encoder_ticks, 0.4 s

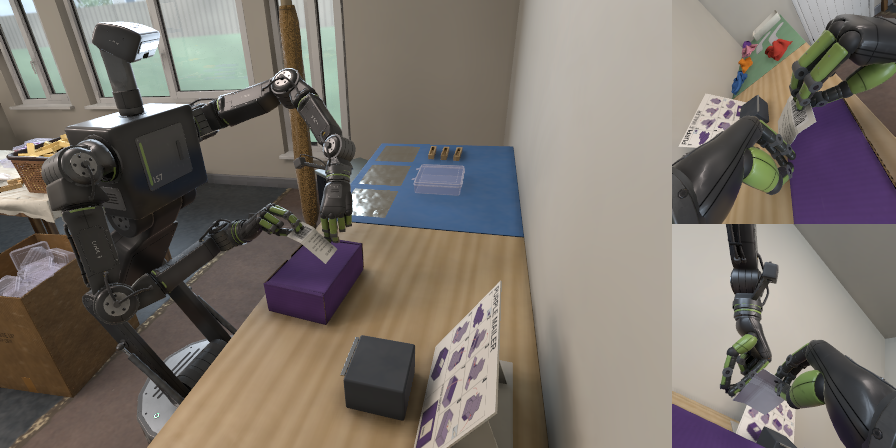R joints 21 20 -61 113 -77 -64 84, 499 -32 192, 95 0 -30, 30 0 95, 0, tips 15 41 124, 23 53 125, 6 53 124, -10 43 55, -22 42 51. L joints 109 16 -132 71 -23 37 122, 566 25 152, 0 0 -100, -25 97 0, 0, tips 15 -35 122, 24 -50 126, 5 -49 125, -10 -44 55, -22 -42 50. Torso joints 420. Base. Camera 971 -784 658, -39 80 -46, 91 40 -8
2288,2270,1349,3330,1176,1320,3000,0,15,41,124,23,53,125,6,53,124,-10,43,55,-22,42,51,3291,2227,541,2857,1785,2471,3440,0,15,-35,122,24,-50,126,5,-49,125,-10,-44,55,-22,-42,50,420,0,0,2048

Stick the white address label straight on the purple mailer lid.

2248,2254,1316,3236,1067,1298,3112,0,15,49,121,22,49,124,5,48,122,-11,44,55,-22,42,51,3291,2227,541,2857,1785,2471,3440,0,18,-64,109,20,-35,118,4,-35,116,-10,-43,57,-22,-42,52,420,0,0,2048
